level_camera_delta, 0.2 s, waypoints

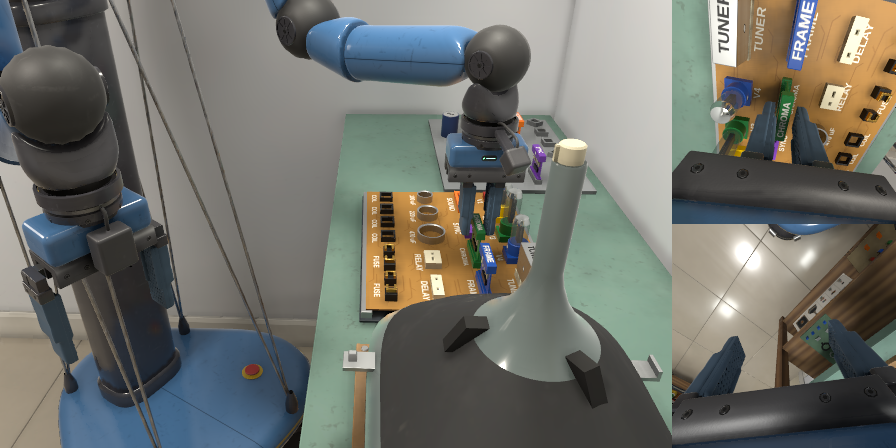R -221 360 438, 0 100 0, 66 0 75, 94. L 186 399 679, 0 100 0, -100 0 5, 22. Base. Camera 1221, -1 51 86, 100 2 0

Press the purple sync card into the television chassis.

R500500500 L520460520500500500503 B500500500
